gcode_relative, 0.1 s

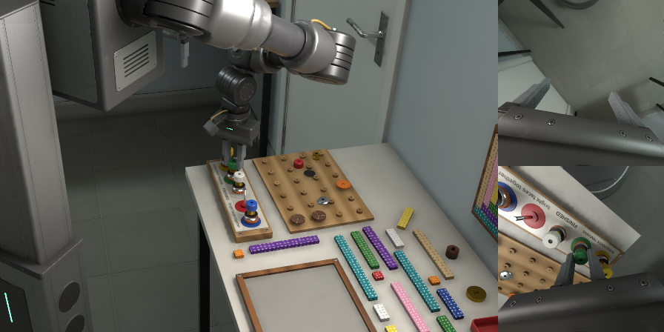R 405 -175 74, -1 0 -100, -2 100 0, 24. L 633 172 170, 0 0 -100, 0 100 0, 110. Camera -801 -832 1010, 73 37 -57, 48 -88 3

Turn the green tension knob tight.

T1 G91 G1 X0.0 Y0.0 Z0.0 A0.0 B-0.1 C-2.9 S0.0
